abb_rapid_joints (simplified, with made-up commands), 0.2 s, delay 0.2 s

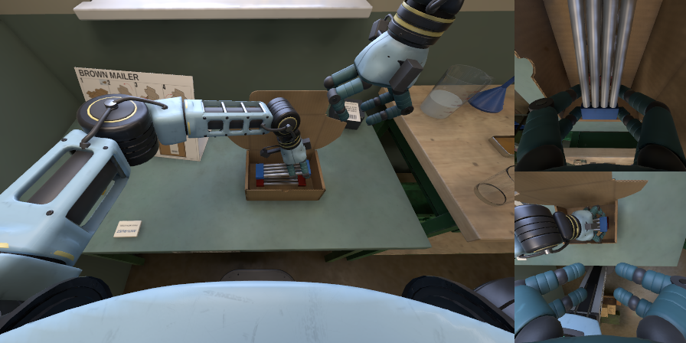R joints 134 54 -107 113 -56 92 -30, 396 -176 341, 0 14 -99, -5 -99 -14, 33, tips 19 -25 109, 19 25 109, -19 25 109, -19 -25 110. L joints 86 3 -101 77 -85 58 72, 453 -137 87, 0 -36 -93, 100 0 0, 38, tips 18 27 130, 19 -27 131, -19 -32 131, -19 31 131. Torso joints 694. Base. Head 0 57. Camera 124 -2 580, 54 0 -84, 0 -100 0
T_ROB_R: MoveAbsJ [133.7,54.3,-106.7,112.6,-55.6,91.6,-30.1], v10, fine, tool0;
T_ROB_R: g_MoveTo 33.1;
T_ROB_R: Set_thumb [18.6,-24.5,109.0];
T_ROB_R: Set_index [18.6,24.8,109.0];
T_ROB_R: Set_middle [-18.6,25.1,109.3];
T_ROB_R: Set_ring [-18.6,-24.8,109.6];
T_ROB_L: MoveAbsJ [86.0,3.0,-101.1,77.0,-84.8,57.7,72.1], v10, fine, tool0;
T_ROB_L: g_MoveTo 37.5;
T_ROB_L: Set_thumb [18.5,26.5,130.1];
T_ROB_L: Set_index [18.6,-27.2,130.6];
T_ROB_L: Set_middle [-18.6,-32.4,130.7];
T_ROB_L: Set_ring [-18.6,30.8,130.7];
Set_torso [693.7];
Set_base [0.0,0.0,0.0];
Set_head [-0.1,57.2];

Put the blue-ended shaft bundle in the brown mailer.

T_ROB_R: MoveAbsJ [133.7,54.3,-106.7,112.8,-55.6,91.6,-30.0], v10, fine, tool0;
T_ROB_R: g_MoveTo 33.3;
T_ROB_R: Set_thumb [18.6,-24.5,108.7];
T_ROB_R: Set_index [18.6,24.9,109.1];
T_ROB_R: Set_middle [-18.6,24.9,108.8];
T_ROB_R: Set_ring [-18.6,-25.0,109.7];
T_ROB_L: MoveAbsJ [81.3,1.3,-104.3,73.3,-87.6,53.8,70.8], v100, fine, tool0;
T_ROB_L: g_MoveTo 22.0;
T_ROB_L: Set_thumb [18.3,3.4,122.1];
T_ROB_L: Set_index [18.6,10.8,113.4];
T_ROB_L: Set_middle [-18.6,9.5,111.8];
T_ROB_L: Set_ring [-18.6,-10.4,111.7];
Set_base [0.1,0.2,0.0];
Set_head [0.0,57.2];
